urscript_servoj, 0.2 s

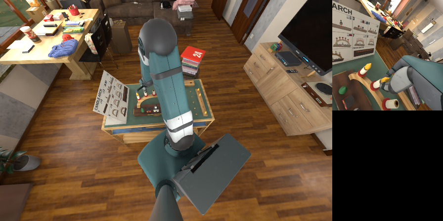R joints 14 26 128 -11 0, 535 -99 1037, 0 0 -100, 97 -23 0, 4, tips 15 33 124, 16 60 125, 6 44 71. Torso joints 775. Base. Camera -9 131 1709, 38 -31 -87, -63 -77 0
servoj([0.2369, 0.4520, 2.2371, -0.1971, -0.0053])
rq_move(244)
set_thumb([0.015, 0.033, 0.124])
set_index([0.016, 0.060, 0.125])
set_middle([0.006, 0.044, 0.071])
set_torso([0.775])
set_base([0.000, 0.000, 0.0000])

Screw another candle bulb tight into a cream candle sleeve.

servoj([0.2368, 0.4508, 2.2376, -0.1964, -0.0052])
rq_move(255)
set_thumb([0.016, 0.042, 0.121])
set_index([0.017, 0.051, 0.122])
set_middle([0.006, 0.044, 0.069])
set_base([0.000, 0.000, 0.0003])
